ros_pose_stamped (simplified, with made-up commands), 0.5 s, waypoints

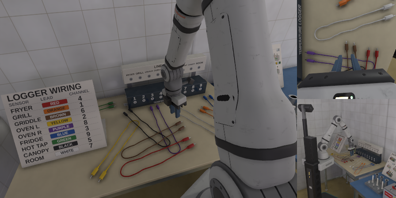R 433 -225 85, -3 -12 -99, -99 15 1, 27. Base. Camera 70 199 568, 65 -49 -58, -63 -78 -5
pose: {position: {x: 0.4331, y: -0.2247, z: 0.0853}, orientation: {x: 0.652, y: -0.756, z: 0.035, w: 0.049}}
gripper: {position: 0.0271}
base: {forward: 0.0000, left: 0.0000, turn_left: 0.000}

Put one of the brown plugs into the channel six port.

pose: {position: {x: 0.4318, y: -0.2451, z: 0.0565}, orientation: {x: 0.619, y: -0.782, z: 0.039, w: 0.054}}
base: {forward: 0.0003, left: 0.0000, turn_left: 0.000}
